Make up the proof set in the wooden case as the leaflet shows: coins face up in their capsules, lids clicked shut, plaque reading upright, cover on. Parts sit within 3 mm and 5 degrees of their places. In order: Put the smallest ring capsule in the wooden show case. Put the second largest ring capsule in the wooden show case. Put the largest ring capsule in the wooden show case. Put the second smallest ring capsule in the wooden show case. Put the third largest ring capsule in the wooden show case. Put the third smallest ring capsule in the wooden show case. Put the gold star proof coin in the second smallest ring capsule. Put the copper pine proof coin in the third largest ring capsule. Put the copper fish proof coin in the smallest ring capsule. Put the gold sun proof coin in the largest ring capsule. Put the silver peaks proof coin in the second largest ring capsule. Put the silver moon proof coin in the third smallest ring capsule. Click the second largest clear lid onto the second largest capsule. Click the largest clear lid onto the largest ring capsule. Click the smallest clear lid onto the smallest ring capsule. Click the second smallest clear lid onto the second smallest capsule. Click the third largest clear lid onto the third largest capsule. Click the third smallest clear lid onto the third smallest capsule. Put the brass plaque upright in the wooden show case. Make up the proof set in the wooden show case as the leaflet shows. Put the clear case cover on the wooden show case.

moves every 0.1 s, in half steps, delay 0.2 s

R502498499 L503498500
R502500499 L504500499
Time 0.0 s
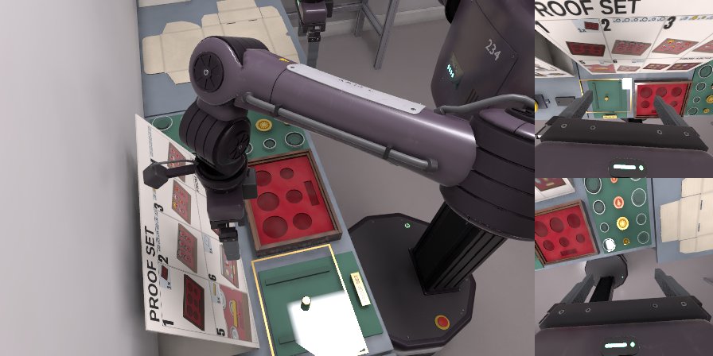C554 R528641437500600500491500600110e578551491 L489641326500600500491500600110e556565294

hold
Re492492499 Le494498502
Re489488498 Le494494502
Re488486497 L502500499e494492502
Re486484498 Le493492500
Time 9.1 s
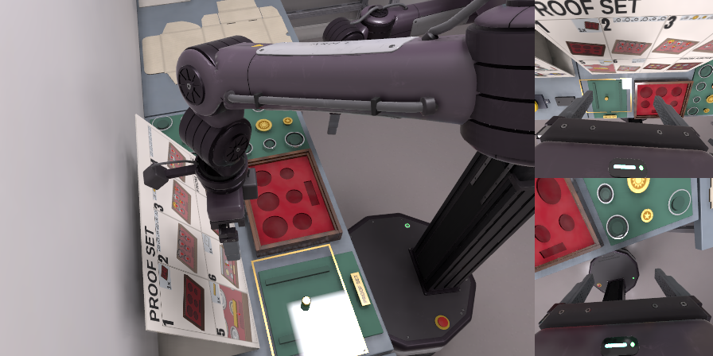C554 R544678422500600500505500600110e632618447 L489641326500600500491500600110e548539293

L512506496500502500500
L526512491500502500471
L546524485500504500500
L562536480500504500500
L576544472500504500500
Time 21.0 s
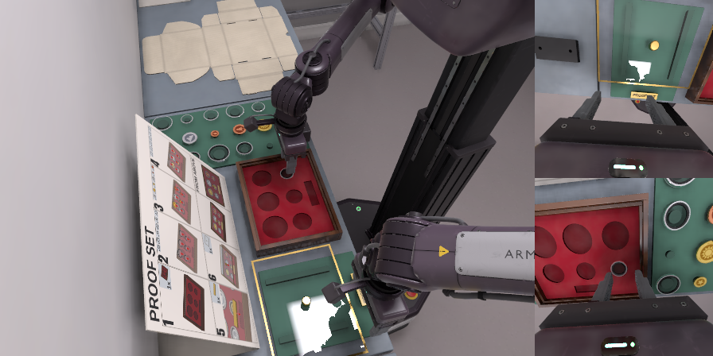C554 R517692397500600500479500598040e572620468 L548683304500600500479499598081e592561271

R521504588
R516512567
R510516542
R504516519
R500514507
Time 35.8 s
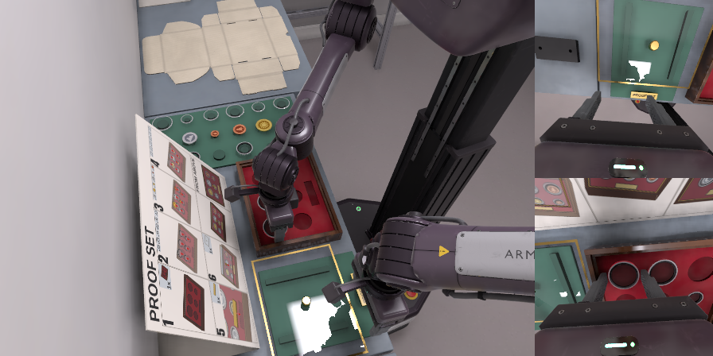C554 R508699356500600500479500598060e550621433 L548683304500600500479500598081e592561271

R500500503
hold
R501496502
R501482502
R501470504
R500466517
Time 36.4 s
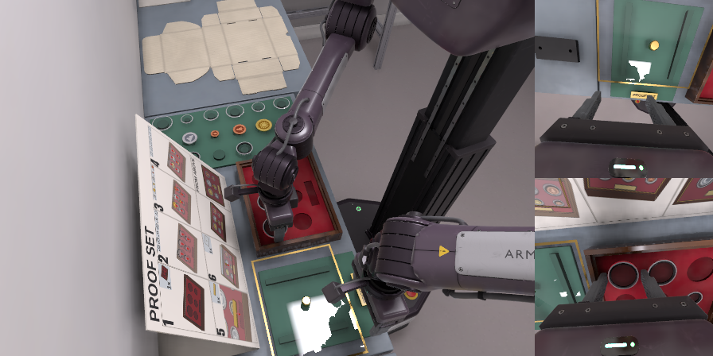C554 R508698356500600500479500598060e550621433 L548683304500600500479500598081e592561271

R496468532500500500489
R490476551
R487484571
R481492587
R476498596
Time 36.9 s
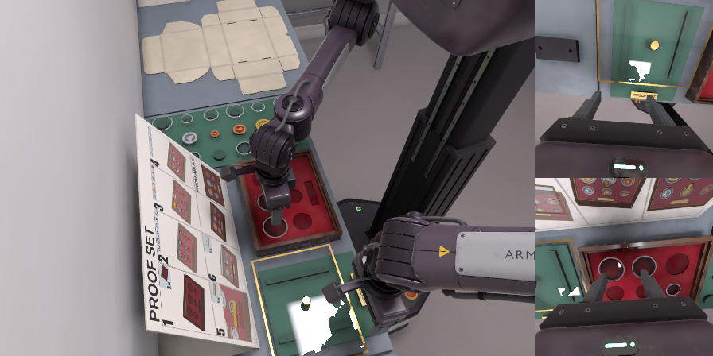C554 R507691362500600500479500598060e553623440 L548683304500600500479499598081e592561271

R472500599
R468500597
R463500596
R458500592
R449500586
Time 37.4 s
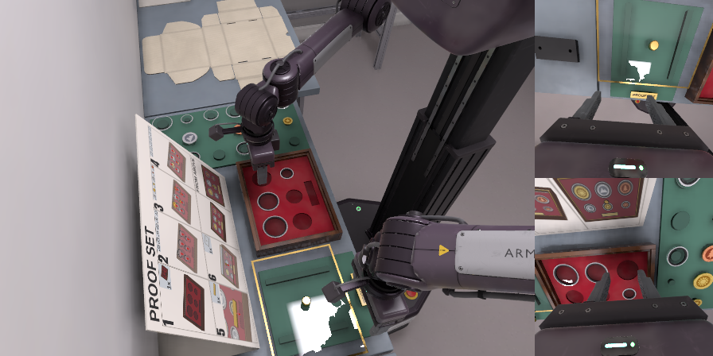C554 R499690390500600500479500598049e562624453 L548682304500600500479500598081e592561271

R438498579
R426498565
R416500551
R407500525
R404498503
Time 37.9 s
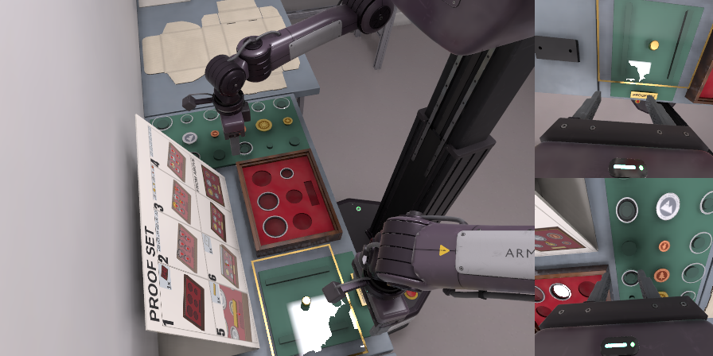C554 R482690411500600500479500598049e563624453 L548682304500600500479500598081e592561271

R416500486
R433506479
R456510483
R475512489
R489514495
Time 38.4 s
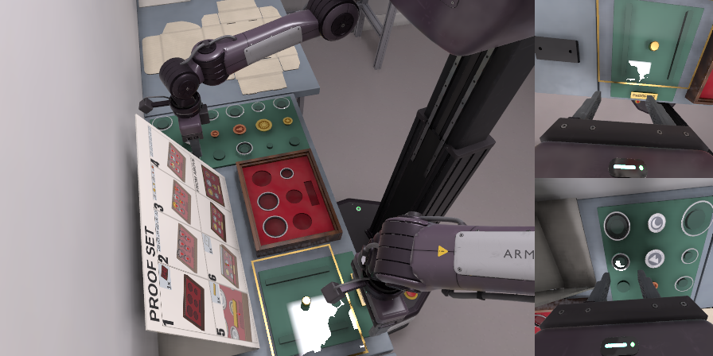C554 R459691409501600500479500598049e542622445 L548683304500600500479500598081e592561271

R497512500
R502506503
hold
R501500502
hold
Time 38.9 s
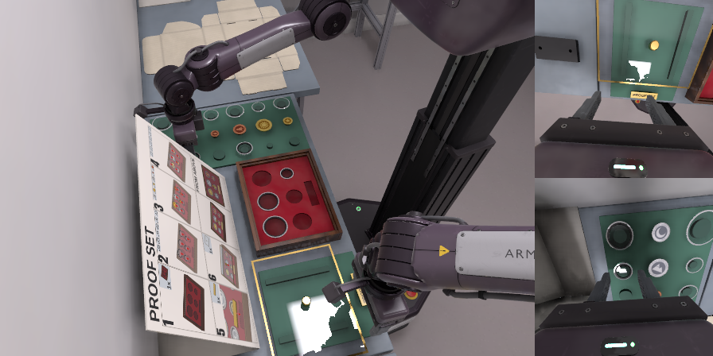C554 R457694408500600500479500598049e538621444 L548683304500600500479500598081e592561271

R501500502
R501508502
R503518500
R503520500
R501516502
R501510502
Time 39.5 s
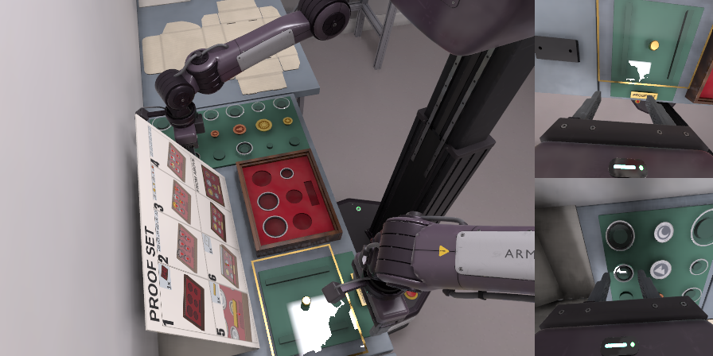C554 R457696408500600500479500598049e537620444 L548683304500600500479500598081e592561271

R501504502
hold
hold
R502500503500500500480
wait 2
R501498502
hold
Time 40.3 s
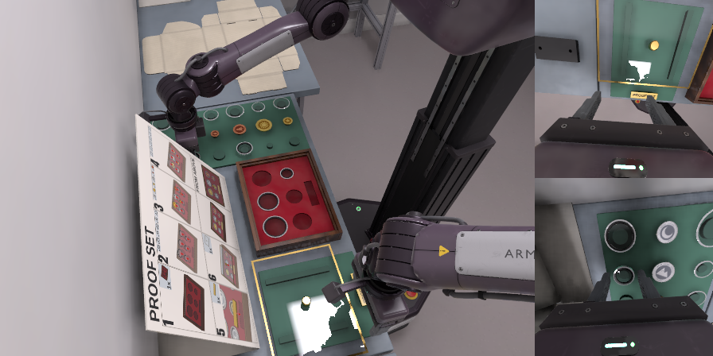C554 R457699407500600500479500598049e536620444 L548683304500600500479500598081e592561271

hold
hold
hold
R501482502
R504466505
R513462511
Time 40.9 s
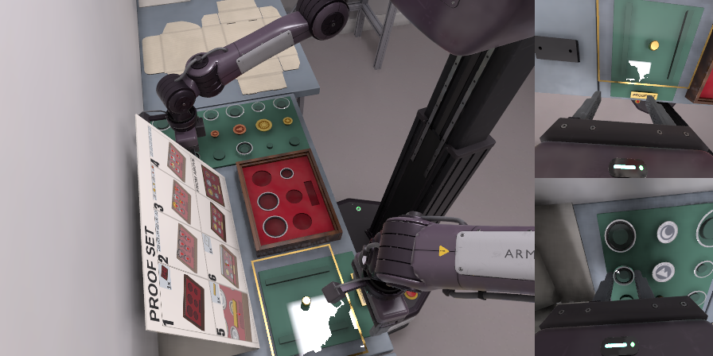C554 R457699407500600500479500598037e536620443 L548683304500600500479500598081e592561271

R526466519
R546474526
R565484529
R584492518
R596498503
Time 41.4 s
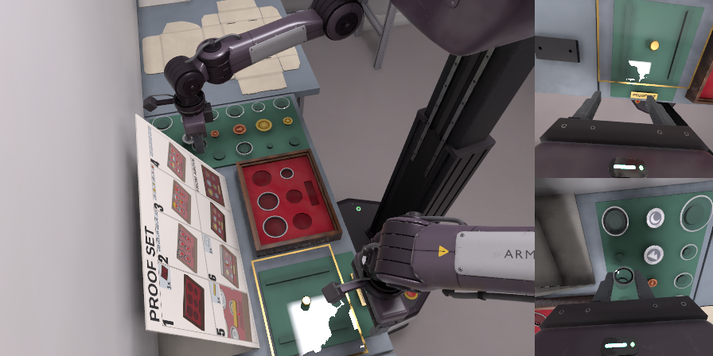C554 R464690411500600500479500598037e545622446 L548683304500600500479500598081e592561271

R598500482
R593500465
R588500451
R584502442
R579502438
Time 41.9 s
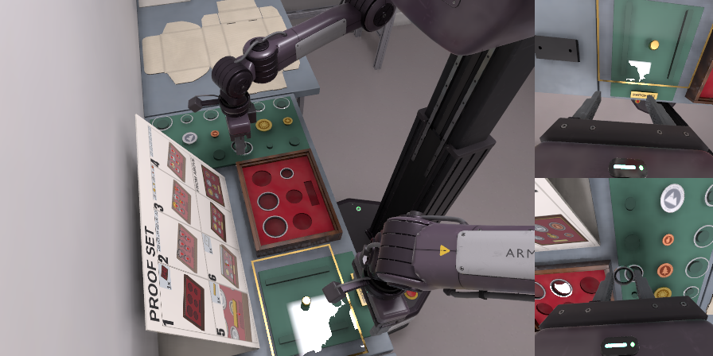C554 R487689408500600500479499598037e564623455 L549682304500600500479500598081e592561271

R575500434
R573498430
R567498429
R558504436
R549510445
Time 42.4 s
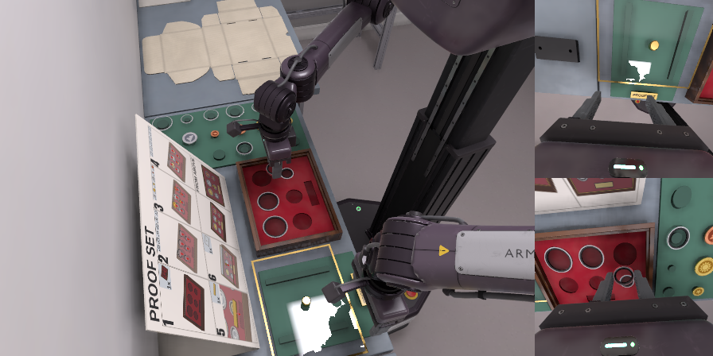C554 R511690388500600501479499598037e566623460 L548683304500600500479500598081e592561271

R534514461
R521518478
R510520490
R504516499
R501508502
